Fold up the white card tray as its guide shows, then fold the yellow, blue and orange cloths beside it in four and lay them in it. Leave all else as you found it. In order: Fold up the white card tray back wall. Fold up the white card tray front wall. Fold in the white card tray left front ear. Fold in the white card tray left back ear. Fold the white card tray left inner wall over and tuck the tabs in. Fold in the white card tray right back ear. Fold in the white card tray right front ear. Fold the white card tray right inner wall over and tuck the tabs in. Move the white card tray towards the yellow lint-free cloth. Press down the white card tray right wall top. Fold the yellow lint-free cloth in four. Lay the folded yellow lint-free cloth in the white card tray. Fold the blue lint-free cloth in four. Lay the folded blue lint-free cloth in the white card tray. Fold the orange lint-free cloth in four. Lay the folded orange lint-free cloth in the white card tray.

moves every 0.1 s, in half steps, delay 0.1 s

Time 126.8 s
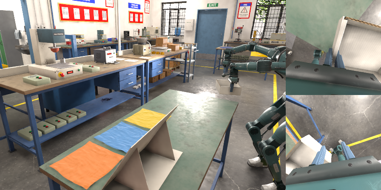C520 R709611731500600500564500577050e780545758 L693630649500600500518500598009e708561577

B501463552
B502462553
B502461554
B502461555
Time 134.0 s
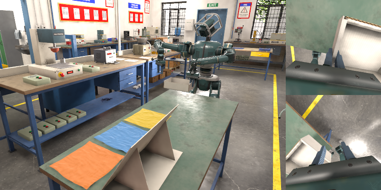C520 R544611729500600500451500587050e544545802 L616630685500600500414500551009e690561673

B500460500
B499461500
B500462501
B500462501
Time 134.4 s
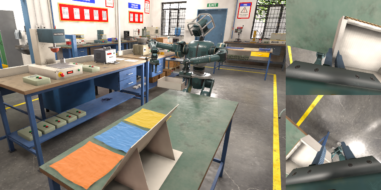C520 R529611738500600500451500587050e529545811 L601630693500600500414500551009e675561682

B500463500
B500465500
B500466501
B500467501
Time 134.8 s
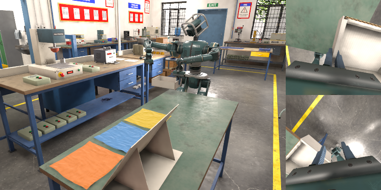C520 R516611745500600500451500587050e515545819 L588630701500600500414500551009e662561690

B500468500
B500470500
B500472500
B500473501
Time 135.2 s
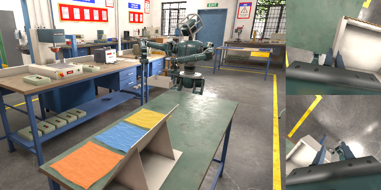C520 R504611752500600500451500587050e503545825 L576630708500600500414500551009e650561697

B500475501
B500476500
B500478500
B500480500
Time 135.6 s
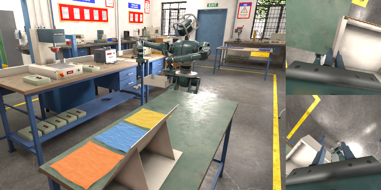C520 R495611757500600500451500587050e494545831 L567630713500600500414500551009e641561702

B500483500
B500484500
B500486500
B500488500
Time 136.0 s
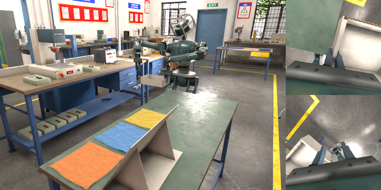C520 R489611760500600500451500587050e487545834 L561630717500600500414500551009e634561706

B500490500
B500492501
B500495501
B500497500
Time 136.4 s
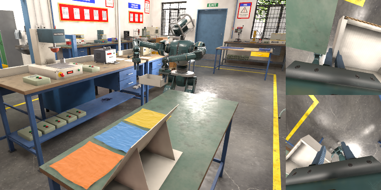C520 R485611762500600500451500587050e483545837 L557630718500600500414500551009e630561708

hold
hold
hold
hold
B500498502
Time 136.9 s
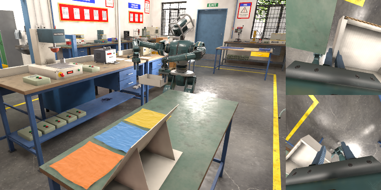C520 R485611763500600500451500587050e482545837 L557630719500600500414500551009e629561709

B500496506
B501493511
B501491515
B501489518
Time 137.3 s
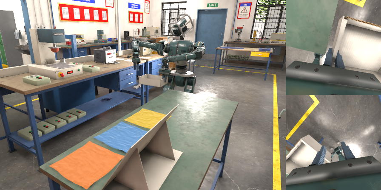C520 R484611760500600500449500586050e481545835 L557630718500600500413500549009e630561710

B501486522
B502483526
B502481530
B502479534
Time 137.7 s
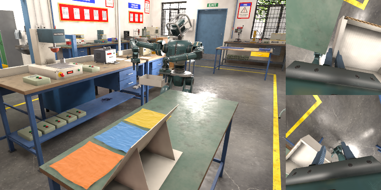C520 R483611754500600500443500582050e475545829 L559630717500600500410500543009e632561713

B503477537
B503475540
B503473543
B503471547
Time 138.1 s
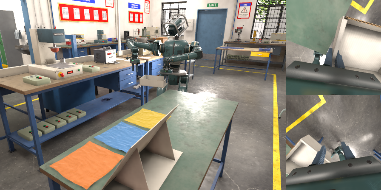C520 R482611743500600500434500575050e465545817 L561630715500600500405500532009e634561719

B504469550
B504468552
B505466554
B505465557
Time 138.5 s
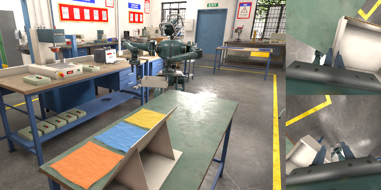C520 R482611729500600500423500564050e455545801 L565630713500600500402500518009e637561728

B505463559
B505463560
B505461562
B505461563
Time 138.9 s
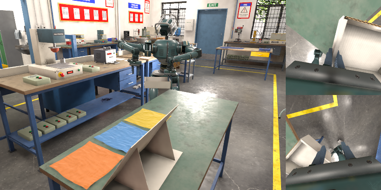C520 R485611713500600500413500550050e446545779 L570630712500600500400500500009e638561739

B505460564
B506460565
B506460565
B506460565
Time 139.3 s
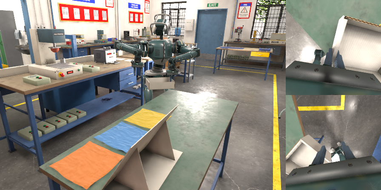C520 R492611696500600500405500532050e441545753 L575630711500600500402500481009e636561751

B505460565
B505459565
B505460564
B506461563
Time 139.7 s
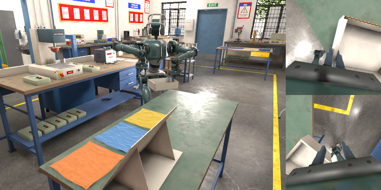C520 R502611681500600500401500513050e441545727 L581630712500600500407500462009e633561762

B505462562
B505462560
B505463559
B505464557
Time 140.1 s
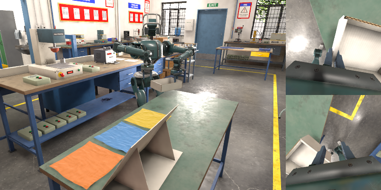C520 R514611668500600500400500495050e446545702 L585630713500600500416500446009e628561772

B504466555
B504468552
B504469550
B504470548
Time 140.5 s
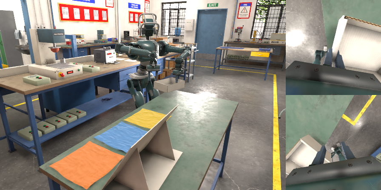C520 R526611659500600500402500479050e454545681 L590630715500600500426500433009e622561780

B503472545
B503475541
B503477537
B502478534
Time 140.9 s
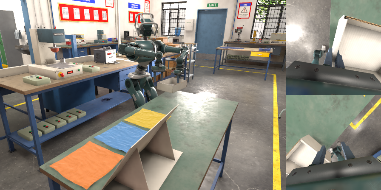C520 R537611653500600500406500466050e463545665 L593630717500600500435500424009e616561786

B502480531
B502483527
B501486523
B501488519
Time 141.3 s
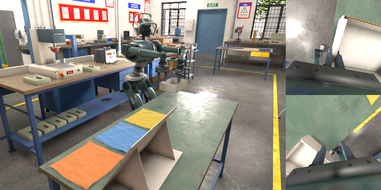C520 R545611650500600500409500458050e470545655 L595630718500600500442500418009e611561790

B501491516
B501493512
B500496507
B500498503
